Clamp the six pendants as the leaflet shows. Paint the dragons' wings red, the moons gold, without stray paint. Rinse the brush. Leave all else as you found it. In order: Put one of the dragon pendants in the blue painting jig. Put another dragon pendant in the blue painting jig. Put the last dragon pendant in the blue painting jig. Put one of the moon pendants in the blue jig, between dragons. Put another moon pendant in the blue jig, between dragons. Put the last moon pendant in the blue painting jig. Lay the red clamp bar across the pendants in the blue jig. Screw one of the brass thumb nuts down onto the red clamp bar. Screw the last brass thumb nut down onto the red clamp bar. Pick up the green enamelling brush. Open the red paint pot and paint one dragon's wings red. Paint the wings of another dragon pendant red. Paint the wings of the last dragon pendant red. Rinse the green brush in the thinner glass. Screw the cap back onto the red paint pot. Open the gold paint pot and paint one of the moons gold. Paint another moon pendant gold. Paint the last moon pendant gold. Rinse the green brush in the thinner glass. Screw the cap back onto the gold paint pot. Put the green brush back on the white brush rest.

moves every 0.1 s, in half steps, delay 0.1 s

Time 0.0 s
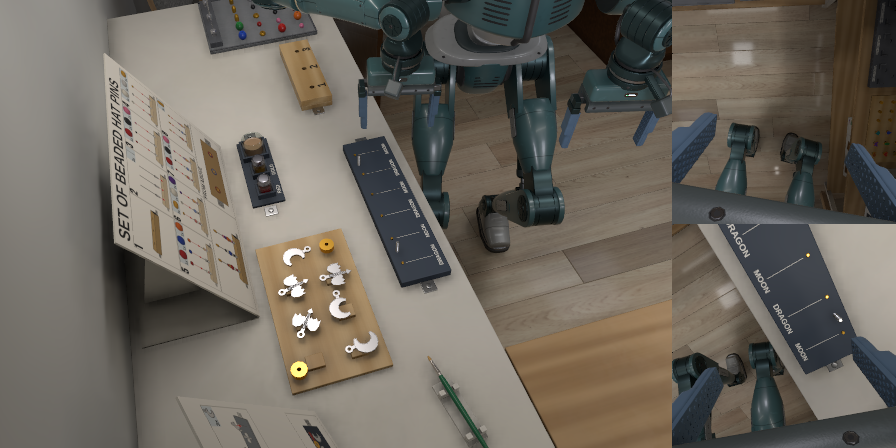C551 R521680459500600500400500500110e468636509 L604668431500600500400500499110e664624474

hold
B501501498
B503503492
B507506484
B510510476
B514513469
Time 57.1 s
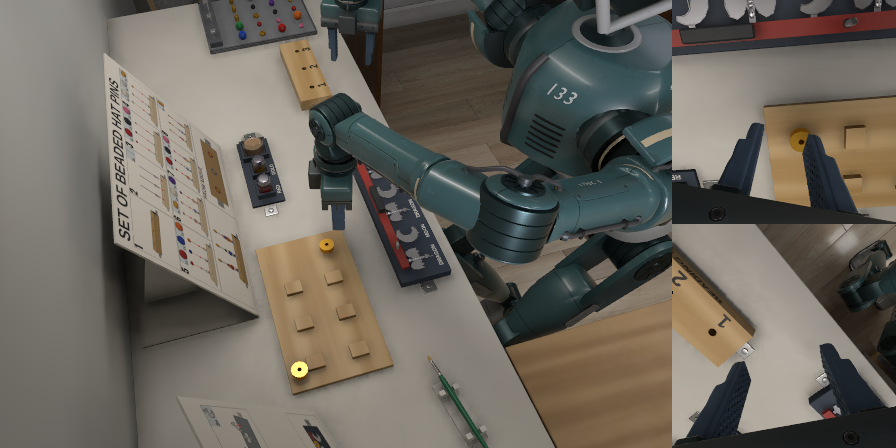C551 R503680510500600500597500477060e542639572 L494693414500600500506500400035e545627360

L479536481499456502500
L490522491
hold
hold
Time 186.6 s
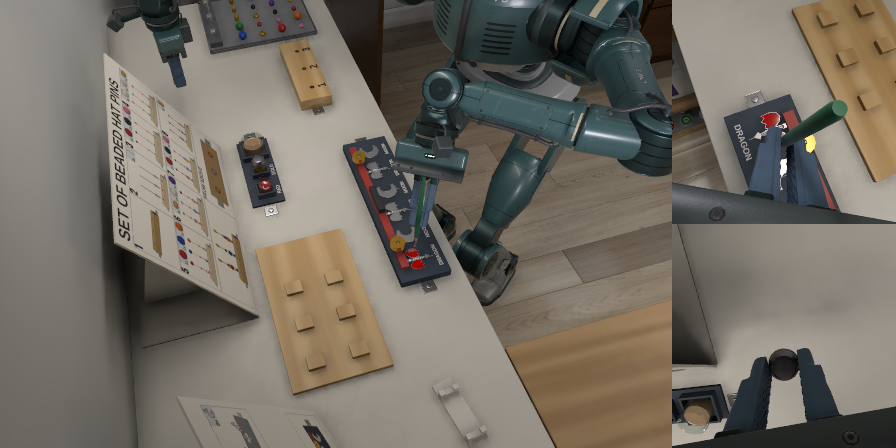C551 R415683502500600500464500593024e459635561 L528687406483582445405500530007e607643406

L498502493
L499502497
L503502503
L503502505
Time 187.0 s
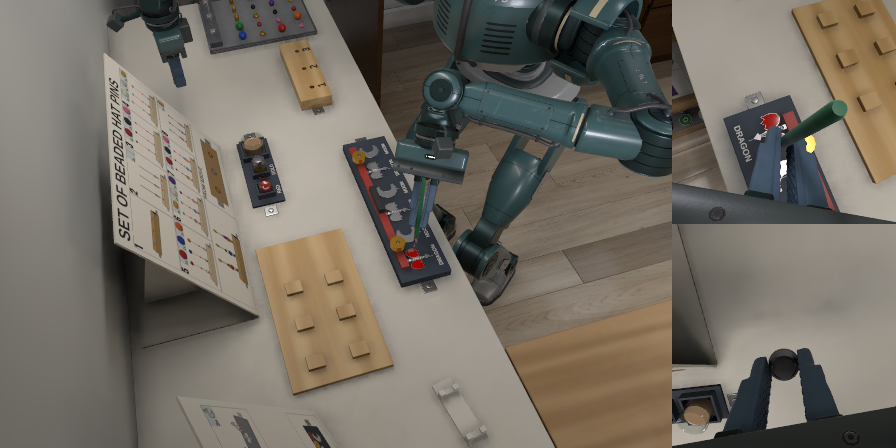C551 R415683502500600500464500593024e459635561 L528687405483582446405500530007e607643406

hold
L499502497
L495502494
L499502497
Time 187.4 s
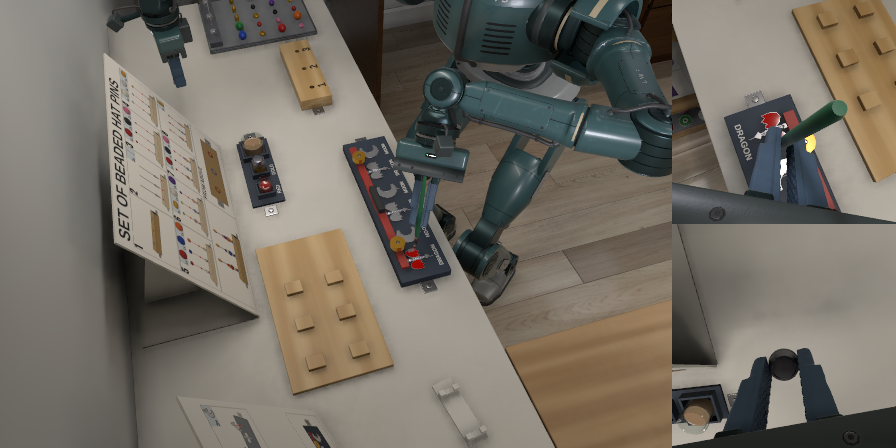C551 R415683502500600500464500593024e459635561 L528687406483582445405500530007e607643406

L503502503
hold
L501502503
L492502498
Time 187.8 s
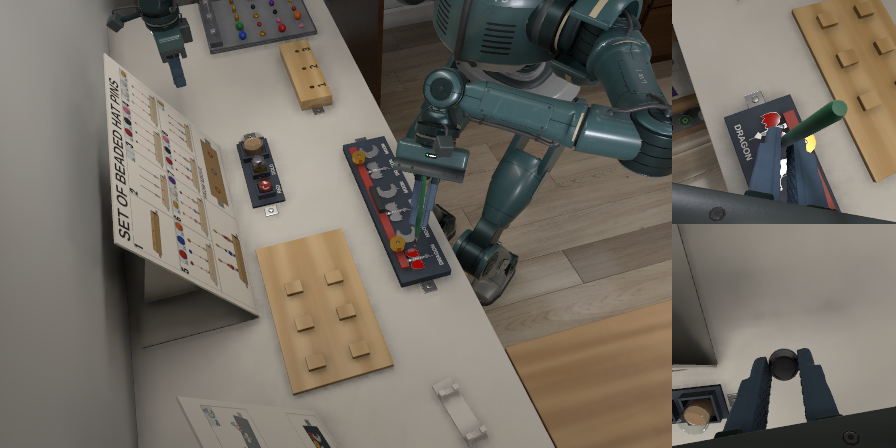C551 R415683502500600500464500593024e459635561 L528687406482582445405499530007e607643406

L483502495
L478502491
L481502488
L488502492
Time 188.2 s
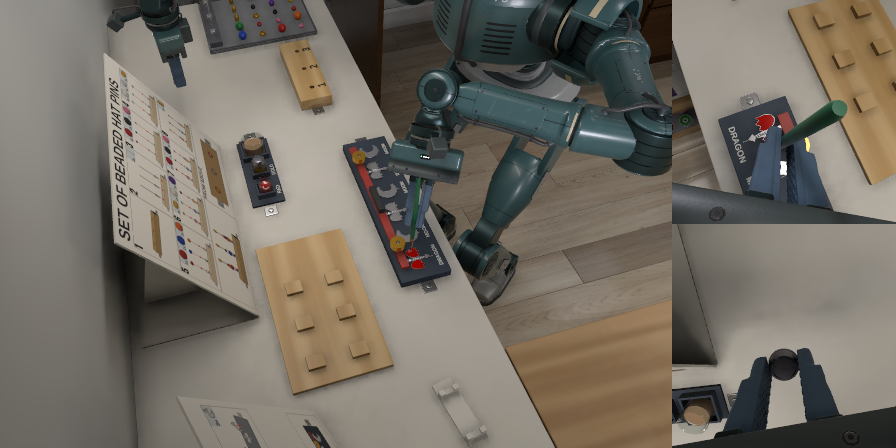C551 R415683502500600500464500593024e459635561 L526687405483582445404500530007e604643407

L495500494
L504490495
L509480492
L509480497
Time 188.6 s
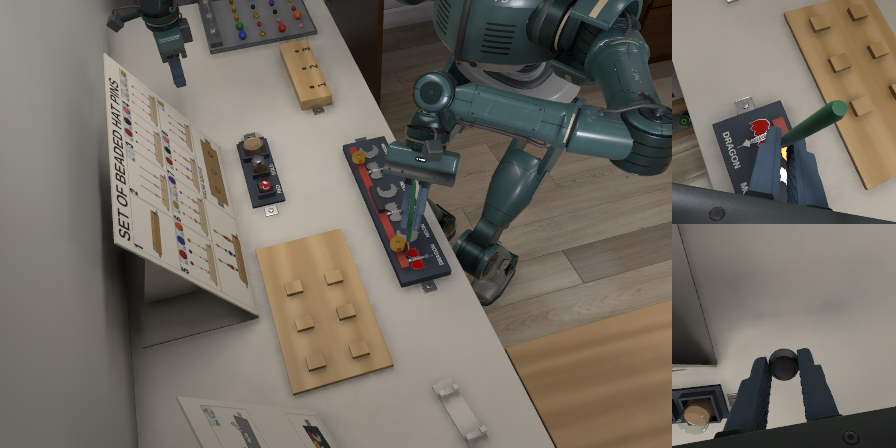C551 R415683502500600500464500593024e459635561 L525686403483582445405500530007e604643407

L504490499
hold
hold
L500480500
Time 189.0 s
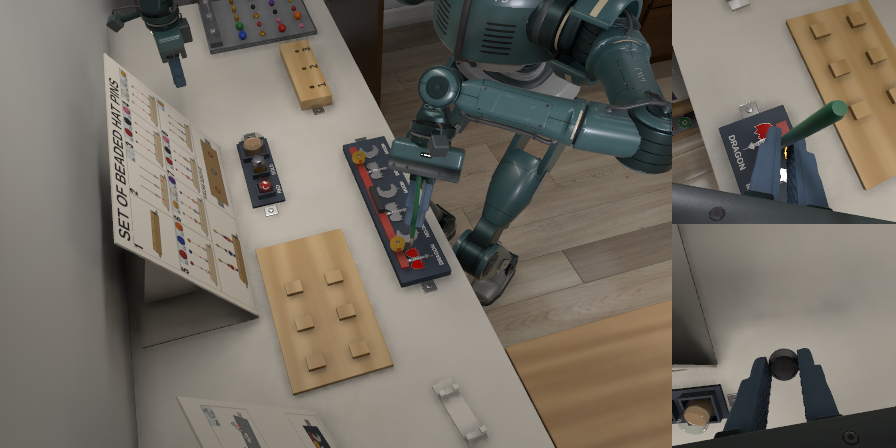C551 R415683502500600500464500593024e459635561 L526684403483582445405500530007e605642407

L495460503500502500500
L469460518500514500500
L441472534500526500500e463476511
L420488548500536500500e450484514
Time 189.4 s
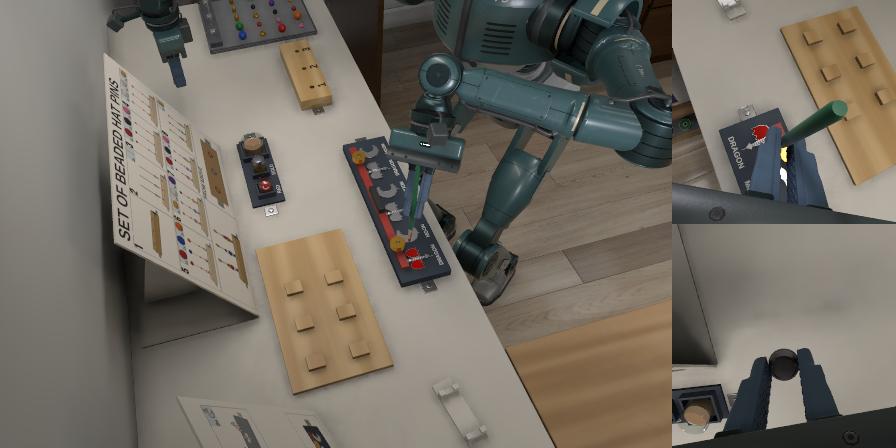C551 R415683502500600501464500593024e459635561 L524678404481582446406500534007e604639407

L409494556500542500500
L404500558500546500500
L404500558499546502500
L406500559499544502500
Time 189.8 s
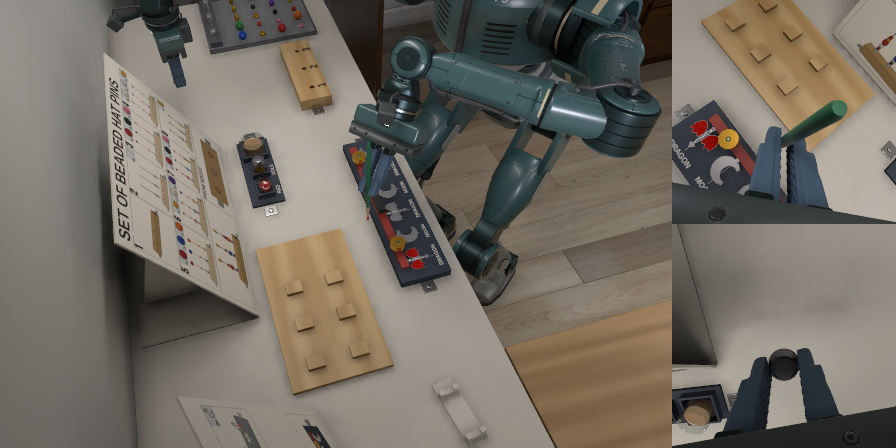C551 R415683502500600501464500593024e459635561 L505676415467582454419500559007e592637411

L408500559500544500500
L408500559500546500500
L408500559499546502500
L408500559501544503500
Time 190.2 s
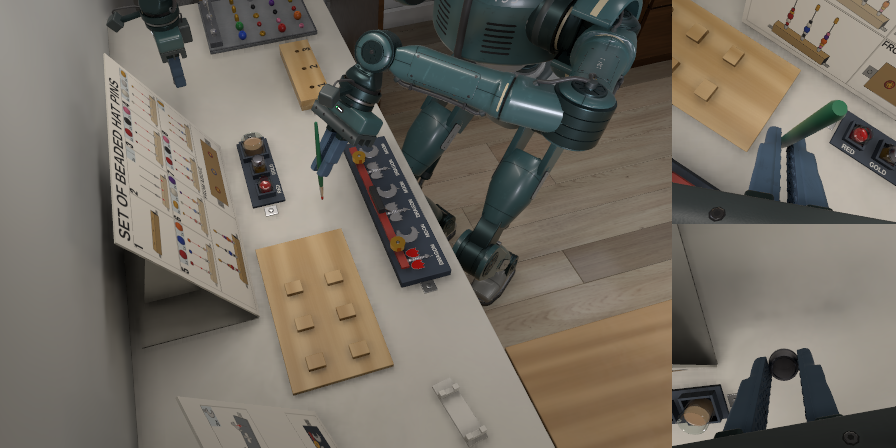C551 R415683502500600501464500593024e459635561 L485676427454582467443500582007e579638416

L410502560501544503500
L410504560499544502500
L418508554499540502500
L449526535500524500500
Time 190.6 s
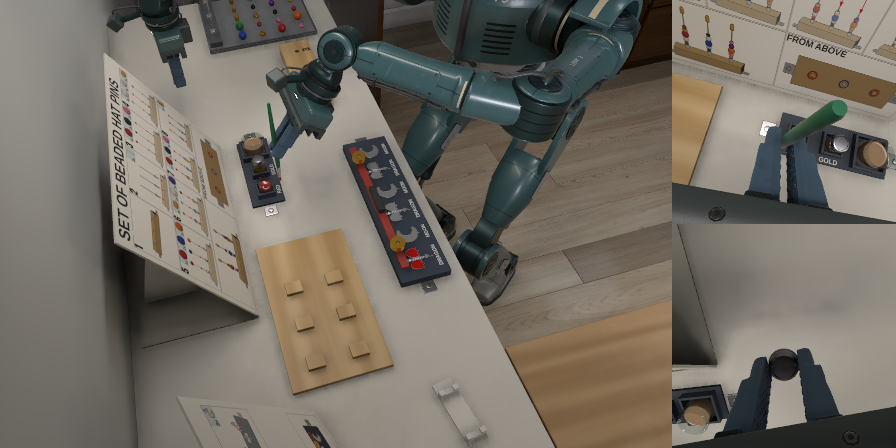C551 R415683502500600501464500593024e459635561 L466676440445582484472500596007e566641424

L481542513500510500500
L498550499
L501546498
L500530500
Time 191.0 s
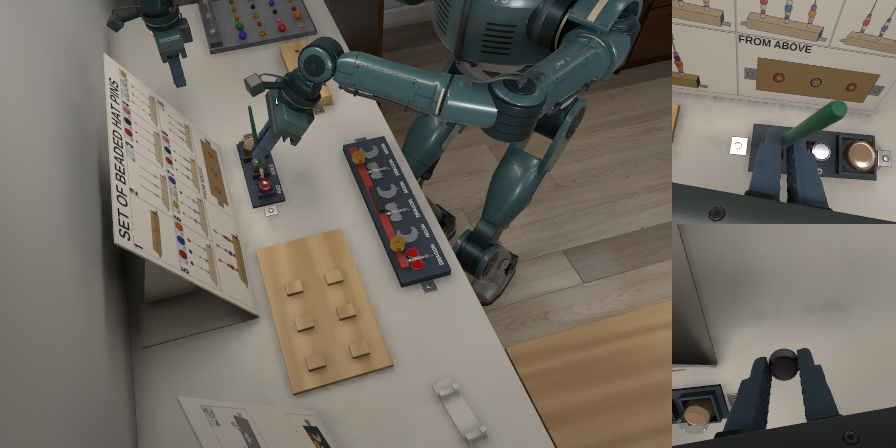C551 R415683502500600500464500593024e459635561 L459684444444582490483500599007e562646428

hold
hold
L500498500
L500490500
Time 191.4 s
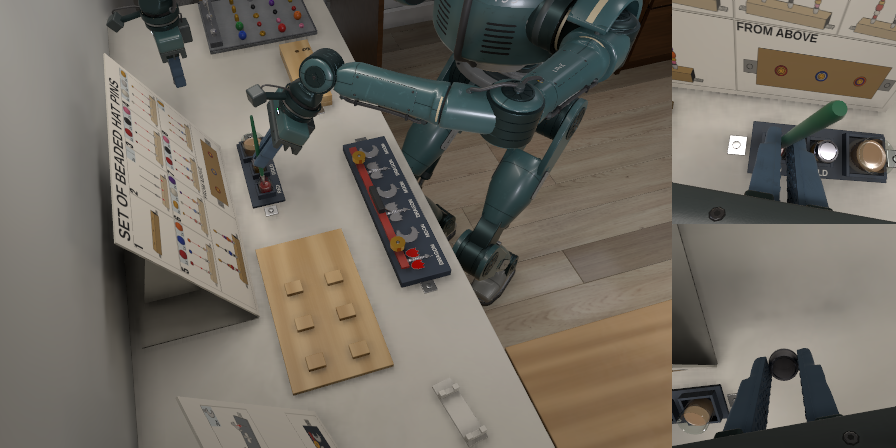C551 R415683502500600500464500593024e459635561 L459688444444582490483500599007e562647427

L500482500
L500478500
L500478500
L500486500
